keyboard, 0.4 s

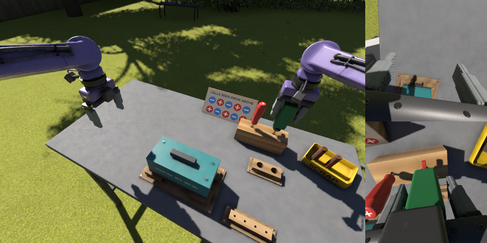R 367 403 426, -1 100 -2, 90 0 -44, 66. L -257 389 419, 0 100 0, 45 0 89, 94. Base. Head 3 45. Camera 571, 0 71 70, 100 0 0

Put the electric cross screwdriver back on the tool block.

R> d1 r69 w1
